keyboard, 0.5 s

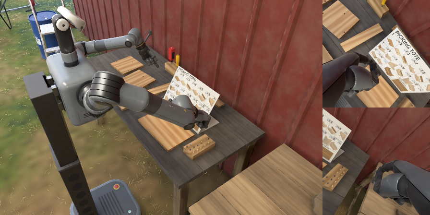R 153 852 835, 0 100 0, 86 0 51, 0, tips 35 77 95, 29 110 121, 6 40 65, -13 38 59. L -43 861 1405, 63 54 -56, 9 -76 -64, 0, tips 35 -77 94, 30 -110 121, 6 -41 65, -13 -37 60. Base. Camera 2048, -1 66 76, 100 1 0

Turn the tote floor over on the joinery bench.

L> a5 f5 s1 k2 q2 j2
